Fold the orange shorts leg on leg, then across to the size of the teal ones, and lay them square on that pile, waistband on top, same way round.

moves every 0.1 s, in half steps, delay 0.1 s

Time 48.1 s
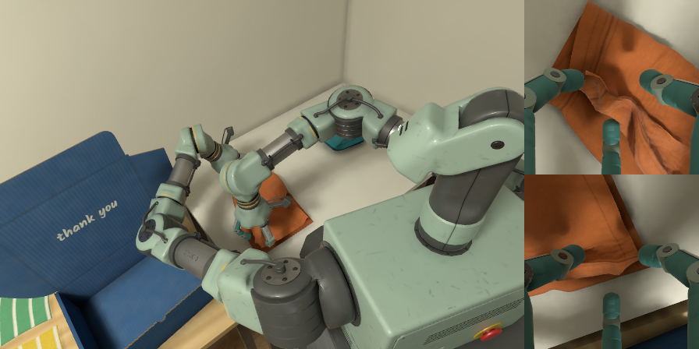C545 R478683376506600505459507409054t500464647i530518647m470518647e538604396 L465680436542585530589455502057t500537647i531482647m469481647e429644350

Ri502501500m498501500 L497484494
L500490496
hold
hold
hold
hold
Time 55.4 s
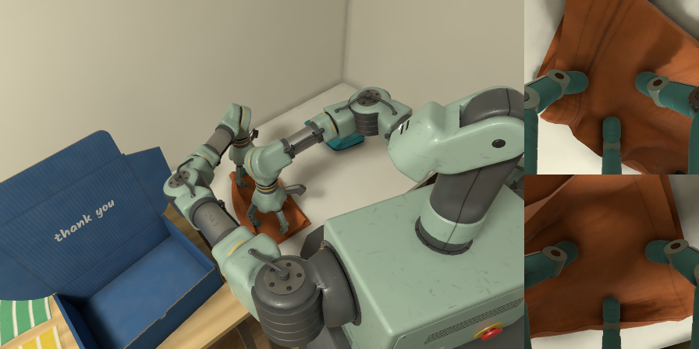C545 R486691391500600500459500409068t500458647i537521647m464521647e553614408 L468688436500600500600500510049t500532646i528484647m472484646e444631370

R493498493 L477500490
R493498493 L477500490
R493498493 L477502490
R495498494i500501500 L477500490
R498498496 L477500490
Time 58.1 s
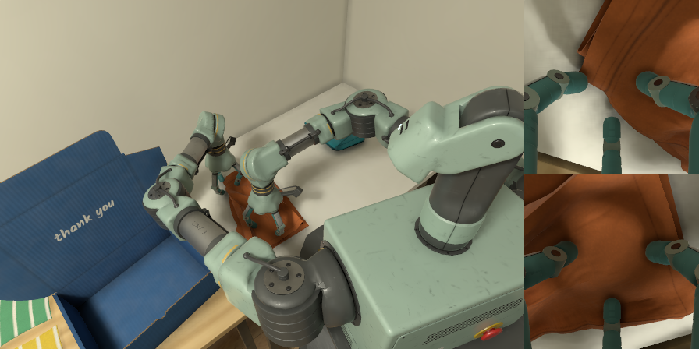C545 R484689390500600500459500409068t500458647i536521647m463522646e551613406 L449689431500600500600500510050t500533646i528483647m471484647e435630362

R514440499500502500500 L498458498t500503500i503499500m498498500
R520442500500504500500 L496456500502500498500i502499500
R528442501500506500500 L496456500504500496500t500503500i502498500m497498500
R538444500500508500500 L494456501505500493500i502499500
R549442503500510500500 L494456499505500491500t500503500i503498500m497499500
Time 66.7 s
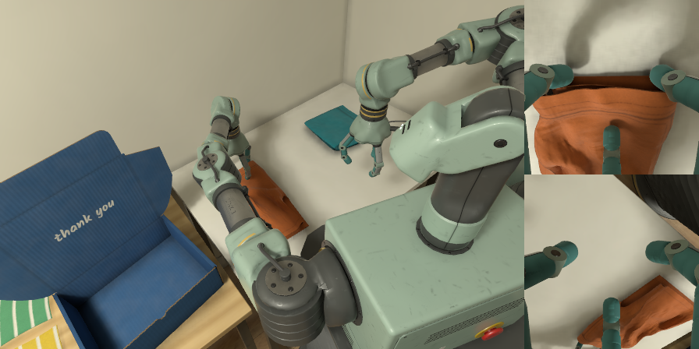C545 R552651405500600500426500433068t500458647i536521647m464521647e621579412 L461690448504600495548503588075t500546646i539477647m461478646e460628380

L501508494
L501508494
L502508496
L502508496m499499500
L501508494
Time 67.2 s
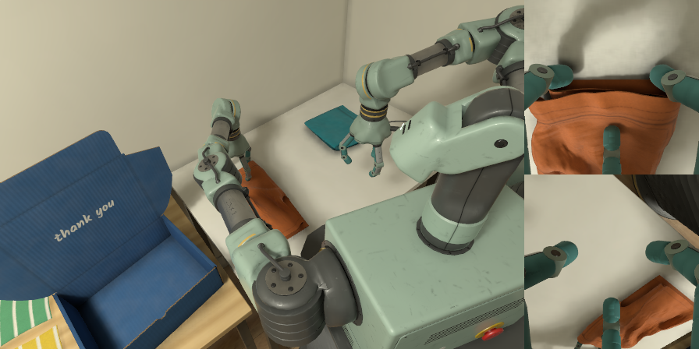C545 R553651405500600500426500433068t500458647i536521647m464521647e621579412 L461691448503600495548503588075t500546646i539477646m461478646e460629380

hold
L501506494
Li501501500
Li501501501
hold
hold
Li502501501
Lm499499501
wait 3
Lt500498500i498502500m503502499
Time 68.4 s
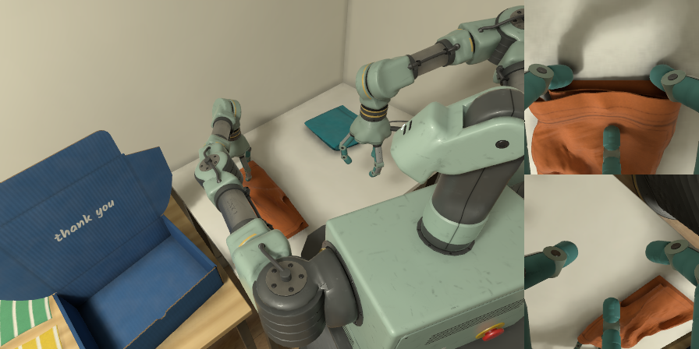C545 R553651405500600500426500433068t500458647i536521647m464521647e621579412 L461692448503600495547503588075t500546646i539477646m460477647e461629380

L503504494t500492499i490507499m511506498
L503504492t500483497i479513495m521512494
Lt500473492i466520487m533519487
L501502492t500470489i465520482m535520482
L503500492t500481494i480511491m521512491
L503500492t500494499i494503499m507504498
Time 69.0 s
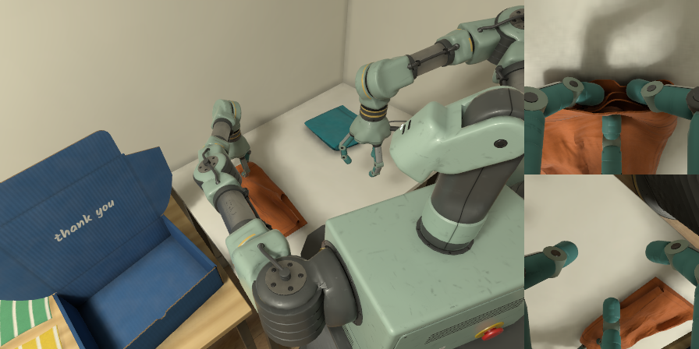C545 R552651405500600500426500433068t500458647i536521647m464521647e621579412 L461693448503600495548503588011t500518639i509495636m490495636e460630380

L505498491t500509505i505494505m495495505
L503500492t500518507i517488509m483488509
L503498492t500519506i520486509m479486509
L503500492t500540505i514491506m484490507
L503506492
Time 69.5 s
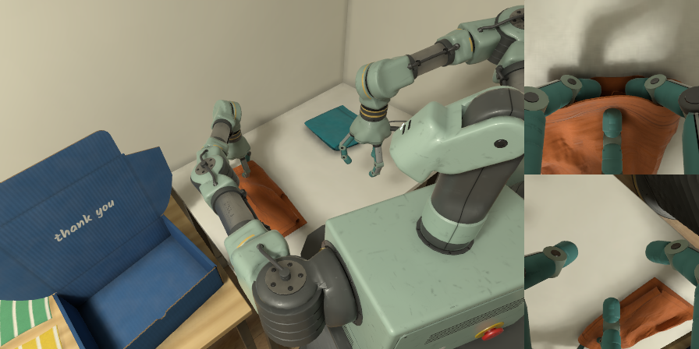C545 R553651405500600500426500433068t500458647i536521647m464521647e621579412 L461692447504600495548503588030t500525644i520489644m482490642e458630379

L503508492i503497502m496498503
Lt500513500m499499501
L503508494t500504500i499499501m501500501
Lt500496500m501499501
L503506492t500492500i497500501m503500501
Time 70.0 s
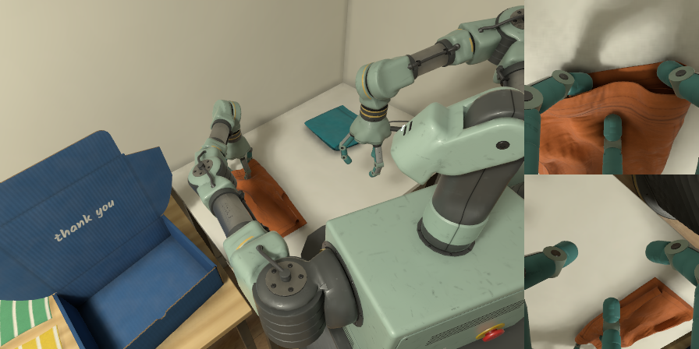C545 R552651405500600500426500433068t500458647i536521647m464521647e621579412 L462692446504600496548502588057t500552647i525487646m475487646e457631378

L503506490t500488500
L503506490t500488500i496501501m504502501
Lt500488500i497501500
L501504492t500488500i496501500m504502500
L501506492t500488500i497501500
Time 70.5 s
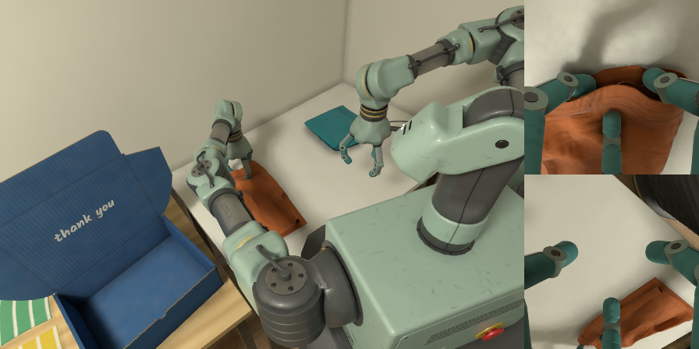C545 R553651405500600500426500433068t500458647i536521647m464521647e621579412 L462691446504600495548502588042t500538647i522488647m479488647e456631378

L501506492t500487500i496502500m504502500
L501506492t500496500i498500500m501501500
L501506492t500488495i483509492m517510492
L501506492t500477488i469517480m531518480
Lt500471482i464520470m537521470
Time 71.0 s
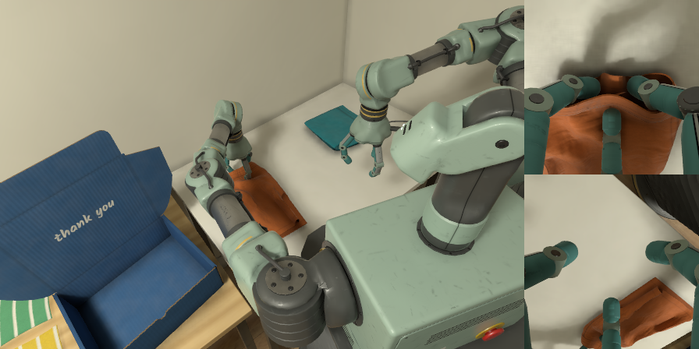C545 R553651405500600500426500433068t500458647i536521647m464521647e621579412 L463692445504600495548503588024t500523646i516491645m484491645e455631377

L501502494t500477486i470516475m530516475
L505502493
L503504492
L503504492
L503506492
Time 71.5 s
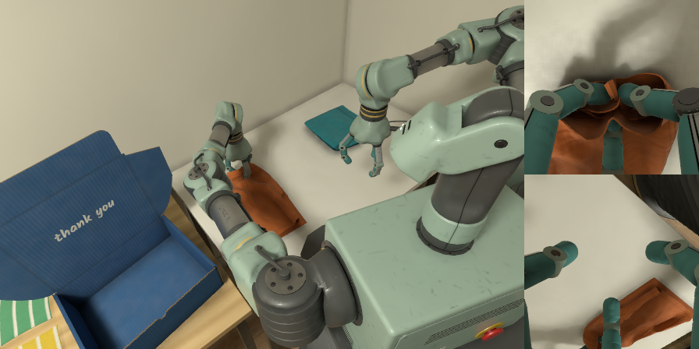C545 R552651405500600500426500433068t500458647i536521647m464521647e621579412 L463692444504600495548503588007t500515642i509496643m491497641e454632376

hold
L503506494
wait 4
Li470515474
hold
hold
hold
L501500494
L501494494500500502500
L503486492502500502500
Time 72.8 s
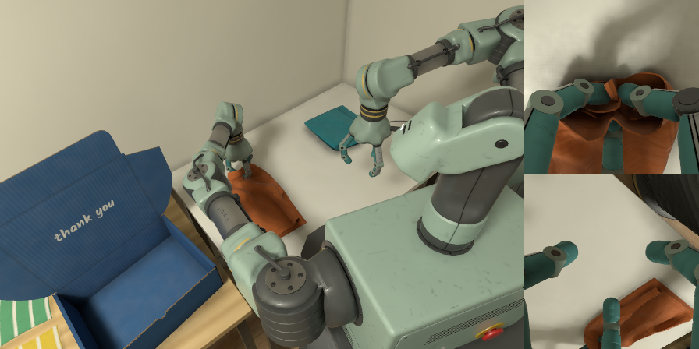C545 R553651405500600500426500433068t500458647i536521647m464521647e621579412 L463692444504600495548503588007t500515642i509497643m491497641e454632376

L503478492e490482497
L503472492502500502500
L503468492502500502500
L505466491504500504500
L505466489
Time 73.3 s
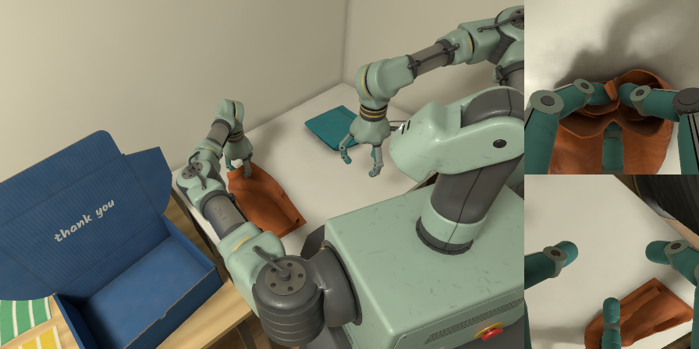C545 R552651405500600500426500433068t500458647i536521647m464521647e621579412 L464689443502600496548502588007t500515642i509497643m491497642e451629375

L505464489504500504500
L507462487504500502500
L508462485504500504500
L510462481504498504500
L512464481504500504500
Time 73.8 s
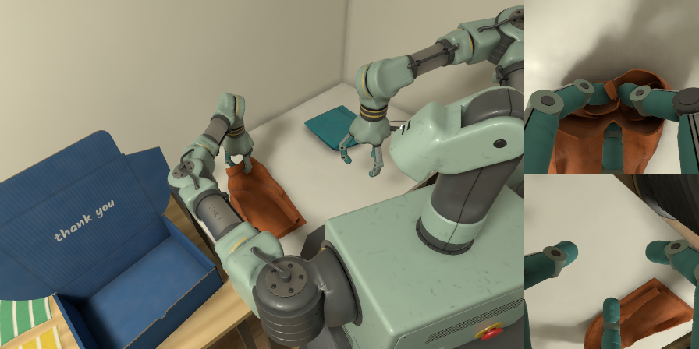C545 R552651405500600500426500433068t500458647i536521647m464521647e621579412 L465682441500600499548500588007t500515642i509497643m491497642e447626373

L514464478504500504500
L514466478506500503500
L514466476
L514468476506500503500
L512468477504500504500
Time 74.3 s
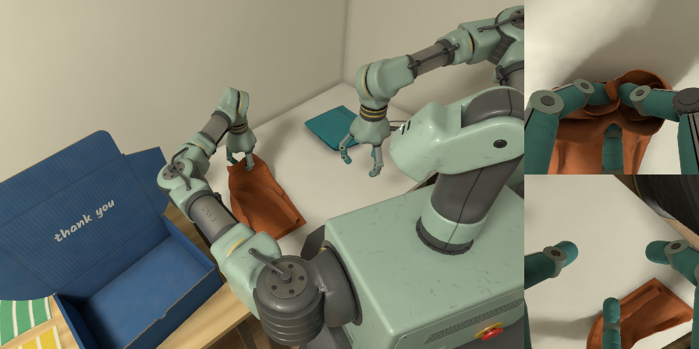C545 R552651405500600500426500433068t500458647i536521647m464521647e621579412 L467675437498600503547498588007t500515642i509497643m491497642e442623370

L514470476507500505500
L514472476
L515474474506500503500
L515474474506500503500
L515476474506500503500
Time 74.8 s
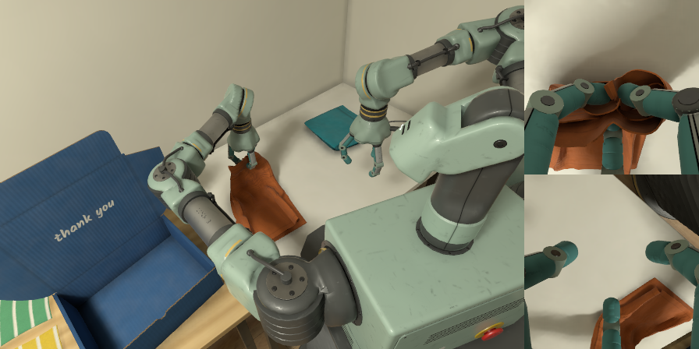C545 R552651405500600500426500433068t500458647i536521647m464521647e621579412 L470669433495600507547496588007t500515642i509497643m491497642e439620367

L514478476504500504500m529515476
L514480476504500504500
L514480478504500504500
L514482478504500504500e493484495
L512484479504500504500e496488496
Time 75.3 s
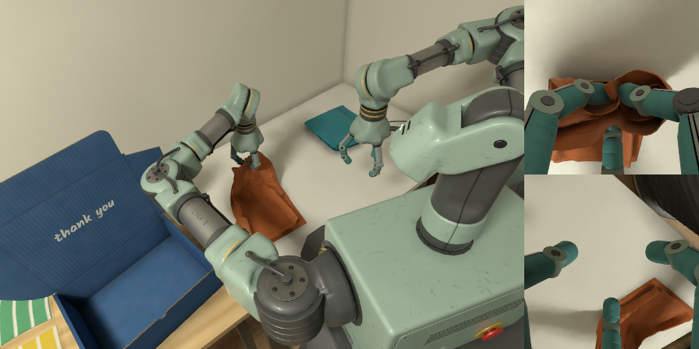C545 R552651405500600500426500433068t500458647i536521647m464521647e621579412 L472665428492599511547494588007t500515642i509497643m491497642e436619365

L512486481e496488496
L510488483502500502500
L509492487502500502500
hold
L502496496
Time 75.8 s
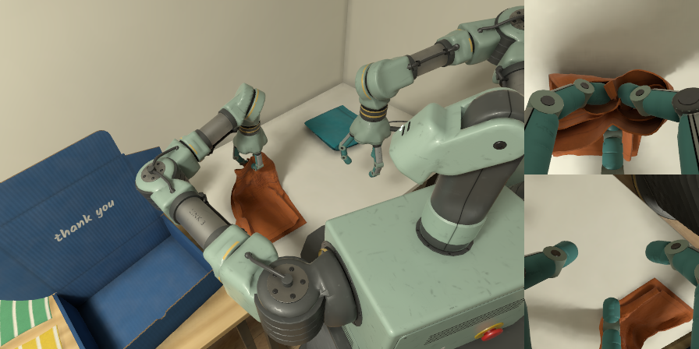C545 R552651405500600500426500433068t500458647i536521647m464521647e621579412 L474663425490599513547493588007t500515642i509497643m491497642e435616364

hold
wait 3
L502498500
hold
hold
hold
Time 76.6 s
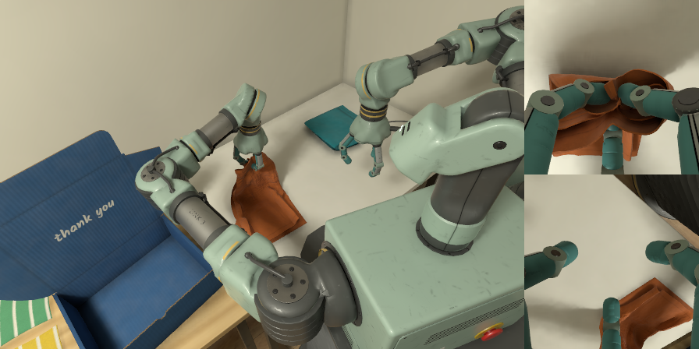C545 R552651405500600500426500433068t500458647i536521647m464521647e621579412 L475663425490599514547493588007t500515642i509497643m491497642e435616364

B499500500
B491498500
B477495500
B461490500
B449487500
B443486500
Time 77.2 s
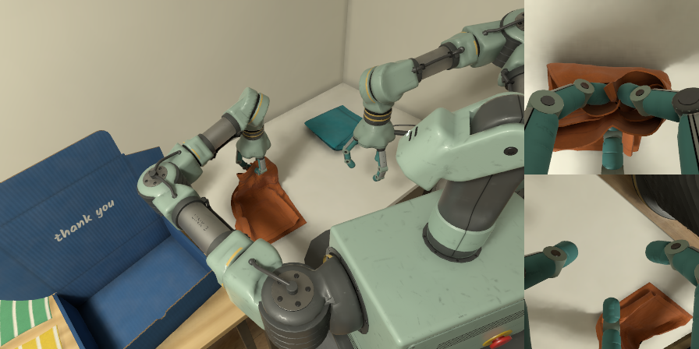C545 R555651399500600500426500433068t500458647i536521647m463521647e625579405 L478664419490599513548493588007t500515642i509497643m491497642e439616357

B444487499
B452488499
B465491500
B481495500
hold
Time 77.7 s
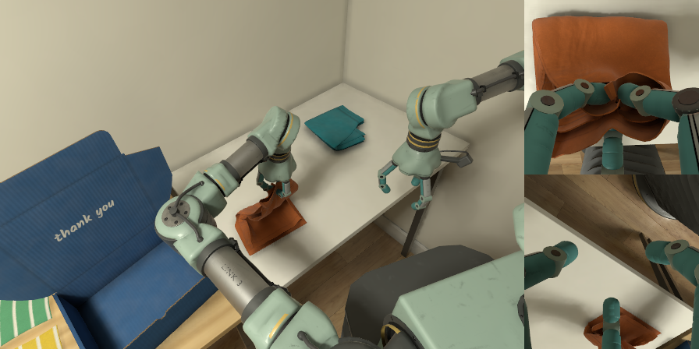C545 R571650375500600501426500433068t500458647i536521647m464521647e639580383 L493662395489598514548492588007t500515642i509497643m491497642e453616336

hold
hold
hold
hold
L503492494
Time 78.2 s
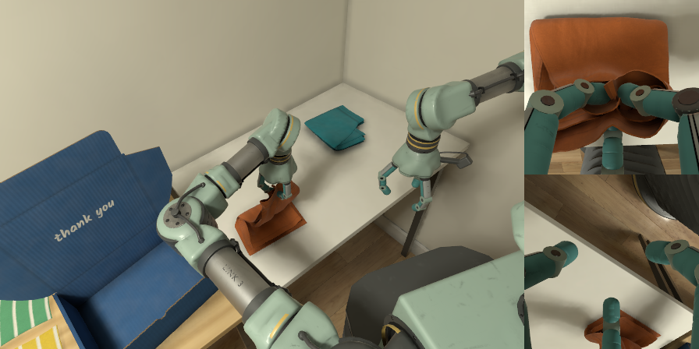C545 R570651375500600500426500433068t500458647i536521647m463521647e639579382 L493664396490599513548493588007t500515642i509497643m491497642e453616335

hold
hold
hold
hold
hold
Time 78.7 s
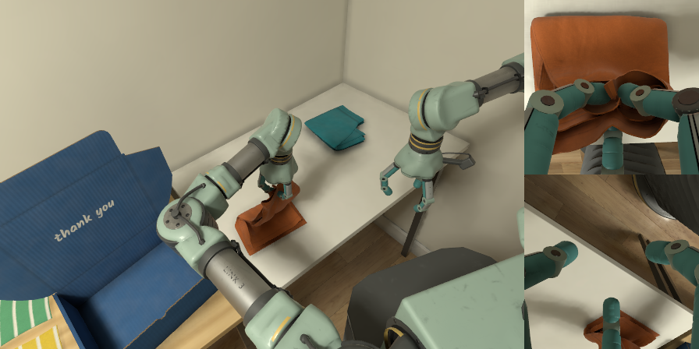C545 R571651375500600500426500433068t500458647i536521647m463521647e640579382 L493663395490599514548493588007t500515642i509497643m491497642e453616335

L503498492502500502500
L507502487504500504500
L510506481507500505500
L512508479509500505500
L512510477509500505500
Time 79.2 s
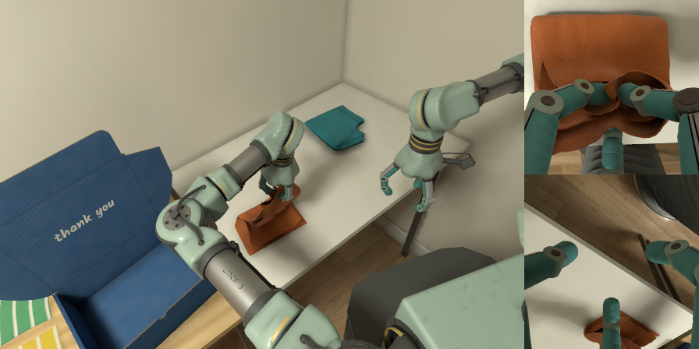C545 R571651375500600500426500433068t500458647i536521647m463521647e640579382 L494664394488598516548492587007t500515642i509497643m491497642e453617334

L513510474511500505500
L513512472511500507500e493504493
L515514472511500507500e493494495
L515516472511500509500e498492496
L515520472511500509500e498496498
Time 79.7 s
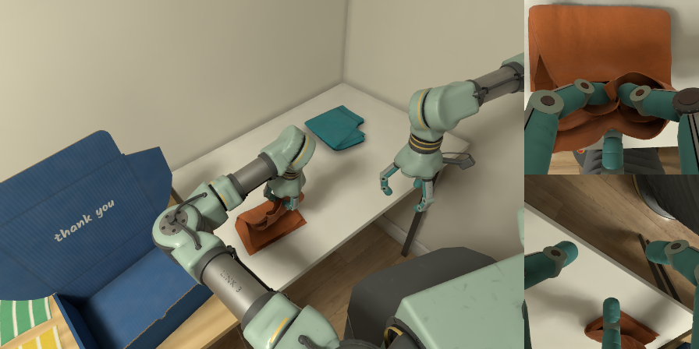C545 R571650375500600500426500433068t500458647i536521647m463521647e640579382 L496666389484596523548488587007t500515642i509497643m491497642e451618332

L515518474511500509500e500500500
L513520474513500509500
L513522474513500509500e504500504
L513520474513500511500e502496504
L514522476513500511500e509492509
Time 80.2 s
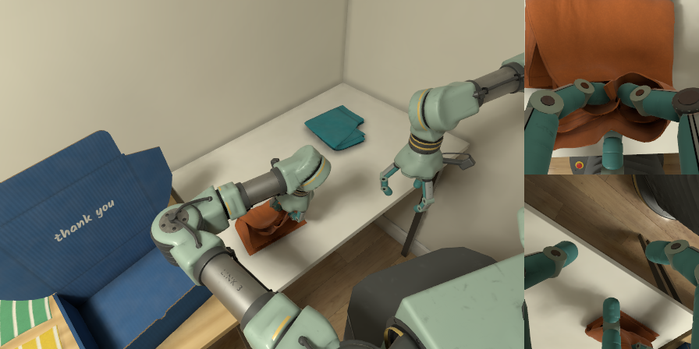C545 R571651375500600500426500433068t500458647i536521647m463521647e640579382 L499671385478593531549483585006t500515642i509497643m492497642e451617332

L514522478513502511500e509494509
L512524481513502509500e513496511
L512522481513500509500e509494511
L510524481513500509500e516492514
L510522483511500509500e516484516
